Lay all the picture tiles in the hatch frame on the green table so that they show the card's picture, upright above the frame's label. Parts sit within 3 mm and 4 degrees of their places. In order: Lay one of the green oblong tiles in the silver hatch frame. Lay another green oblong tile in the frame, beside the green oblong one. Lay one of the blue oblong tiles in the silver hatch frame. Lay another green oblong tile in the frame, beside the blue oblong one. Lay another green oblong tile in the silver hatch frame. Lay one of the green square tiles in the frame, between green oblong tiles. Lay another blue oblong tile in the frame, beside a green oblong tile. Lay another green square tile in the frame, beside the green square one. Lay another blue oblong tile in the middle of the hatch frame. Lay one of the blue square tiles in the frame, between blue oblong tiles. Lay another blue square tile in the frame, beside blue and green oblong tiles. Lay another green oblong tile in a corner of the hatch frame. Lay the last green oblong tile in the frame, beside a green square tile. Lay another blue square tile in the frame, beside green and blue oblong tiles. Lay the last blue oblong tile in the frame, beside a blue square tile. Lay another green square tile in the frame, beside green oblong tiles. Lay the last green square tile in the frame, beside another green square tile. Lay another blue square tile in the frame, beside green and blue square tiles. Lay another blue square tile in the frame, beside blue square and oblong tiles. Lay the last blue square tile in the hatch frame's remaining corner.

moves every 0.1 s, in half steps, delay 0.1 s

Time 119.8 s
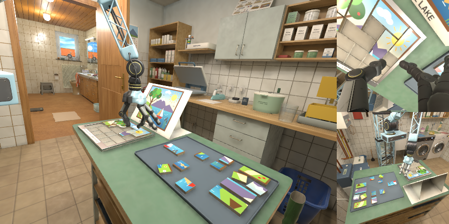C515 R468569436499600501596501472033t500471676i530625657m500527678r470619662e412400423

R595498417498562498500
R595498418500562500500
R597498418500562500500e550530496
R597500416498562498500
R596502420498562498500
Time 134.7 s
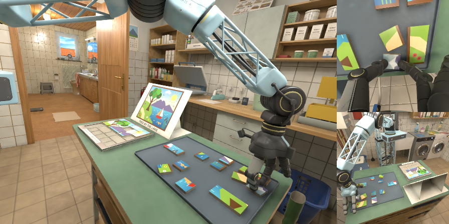C515 R582582358500600499586500551024t500476676i530625657m500523678r470624658e484451364

Rt500507497i500493506m500488495r500493506
Ri500493506m500488496r500490508
Ri500492506r500491507
Ri500492506r500492506
Ri500492506r500492505
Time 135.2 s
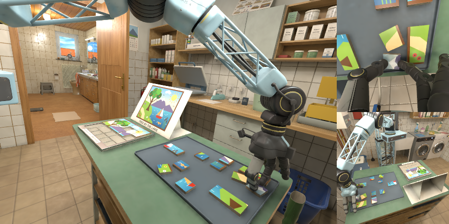C515 R582582358500600499586500551024t500475676i530614665m500522678r470614666e484451364

Ri500492505r500492505
Ri500492505r500493505
Ri500493504r500492505
R498498500i500493504r500494503
R498490500i500493503r500500499
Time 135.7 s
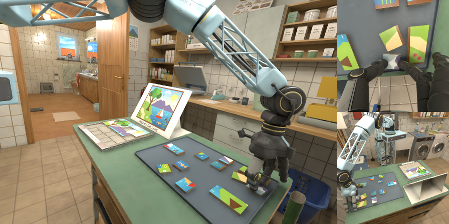C515 R582582358500600499586500551024t500475676i530604672m500522678r470602674e484451364

R500480500i500495503r500500499
R498472500500498500500i500496502r500496502
R486472511500488500500i500495502r500493503e492472510
R470478525500476502500i500498501e483460516
R449482539500462502500i500498501r500496502e476444520
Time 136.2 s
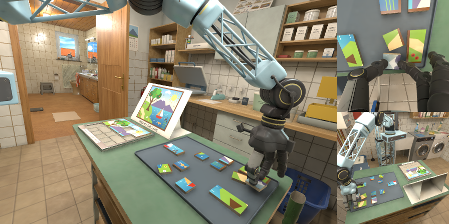C515 R579576361500600500581500559024t500475676i530596676m500522678r470596675e481445366

R434482553500452500500e470430523
R423484561500446500500e466428524
R420486564500442500500e466434522
R420490564500442502500
R420492564500442502500
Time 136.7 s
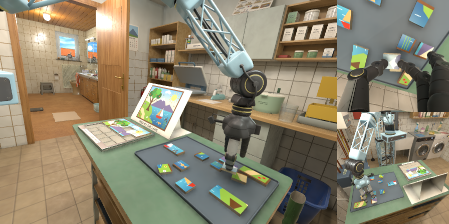C515 R559573376501600500542500591024t500475676i530596676m500522678r470595676e472426372

R420492564500442502500
R420494564500442502500
R418494564500442502500
R418496564500442502500
R420496564500442500500
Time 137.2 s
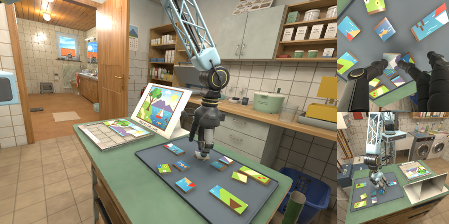C515 R537571394500600500488500599024t500475676i530595676m500522678r470595676e464414374

R420496564500442500500
R420498564500442502500
R420498564500442502500
R420500564500442502500
R420498564500442500500
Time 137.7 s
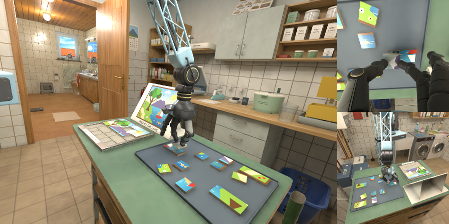C515 R515571411500600500437500578024t500475676i530595676m500522678r470595676e457406379

R418500564500442500500e474482530
R420500564500442502500
R420500564500442502500
R419502562500442500500
R419504562500442500500
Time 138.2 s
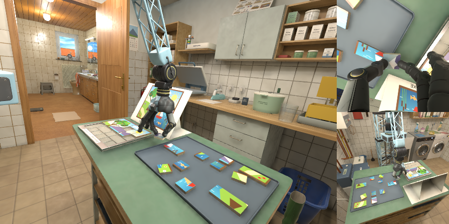C515 R493571428500600500406500533024t500475676i530595676m500522678r470595676e450403386

R418504566500442502500
R421504564500442502500
R419504562500442502500
R420504564500442500500
R420506564500442500500
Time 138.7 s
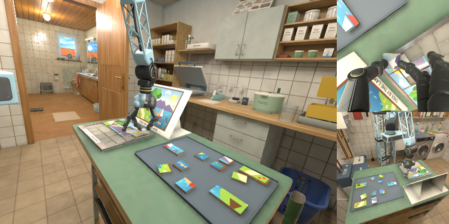C515 R473572444500600500401500484024t500475676i530595676m500522678r470595676e447402393

R420510564500442502500e477506544
R423510561502444502500e477510544
R434510553502452500500e483510534
R447510540500462500500e491512526
R465508528500476500500e495510517
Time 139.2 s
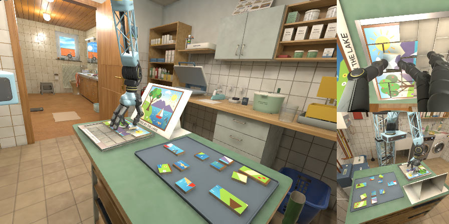C515 R452575460500600500423500436024t500475676i530595676m500522678r470595676e440405405

R481504516500486500500e498506511
R491502506
R496500501502498502500
hold
R500500500500500500500
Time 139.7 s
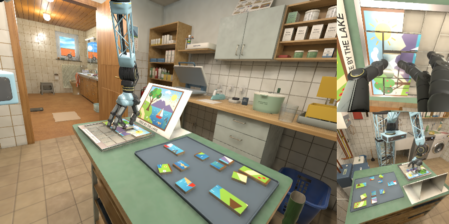C515 R450576463499600501428500431024t500475676i530595676m500522678r470595676e440406406

hold
hold
R500506498
R500512498
R500516500
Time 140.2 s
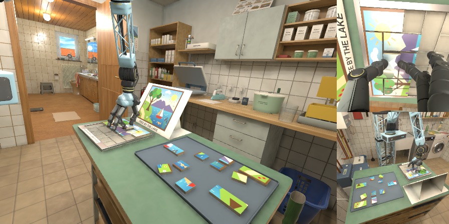C515 R449577463500600500428500431024t500475676i530595676m500522678r470595676e440407407

R502516502
R502512500
R500506500
Rt500504498i500507496m500492497r500508496
Rt500499499i500520488m500499499r500517491
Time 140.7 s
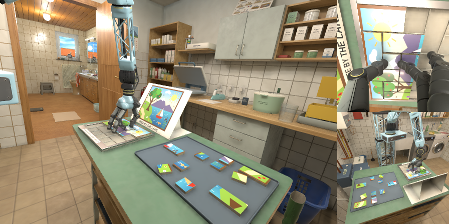C515 R450580463500600500428500431024t500475676i530596676m500522678r470596676e441408409

Rt500496500i500521487m500504500r500527482
Rt500496500i500519487m500505500r500521486
Rt500496501i500514489m500505501
Rr500507494
hold
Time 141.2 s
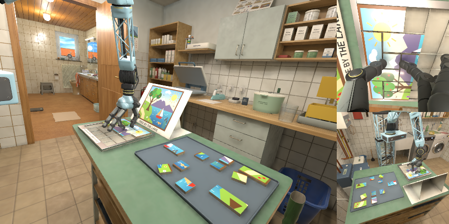C515 R450580463500600500428500431032t500471676i530623658m500527678r470622659e441408409

hold
R500492500
R503482497
R522474487500510500500
R548468474500520500500
